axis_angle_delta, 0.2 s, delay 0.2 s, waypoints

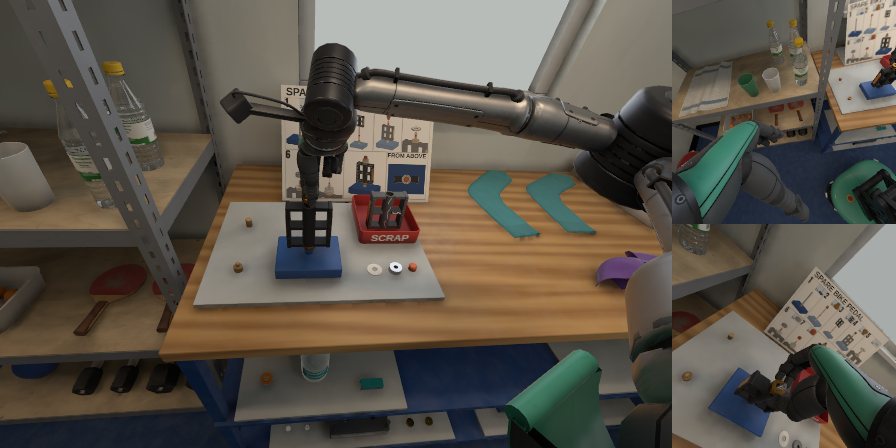R 516 -211 1020, -1 0 -100, 93 -37 -1, 16, tips 14 31 125, 24 63 125, 7 60 125, -10 43 56, -22 42 51. L 401 346 1209, -31 -29 -91, -95 13 29, 96, tips 15 12 123, 21 -106 124, 4 -106 125, -13 -107 122, -28 -104 102. Base. Head -28 32. Camera 143 -42 1288, 67 -40 -63, -47 -88 7

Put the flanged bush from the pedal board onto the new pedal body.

right position: 0.0 0.0 -1.2; rotation: 0.17 -0.38 -0.91 0.8; gripper: 0.1; thumb: 0.2 1.4 -0.4; index: -0.2 -1.0 -0.3; middle: 0.0 -0.3 -0.1; ring: 0.0 0.0 0.0; little: 0.1 -0.1 0.1
left position: 0.0 0.0 0.0; rotation: -0.08 -0.99 -0.13 0.1
base: 0.0 0.0 0.0
